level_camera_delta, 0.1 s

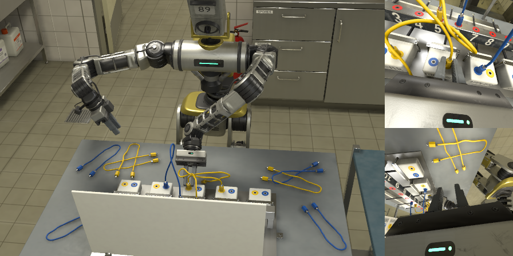R -322 1038 1506, 48 88 2, -3 -1 100, 28. L -54 1174 1341, -11 51 -85, -99 0 13, 15. Base. Camera 1240, -2 57 82, 100 4 0

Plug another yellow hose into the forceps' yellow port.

R500500499 L500503501502501501513 B500500500
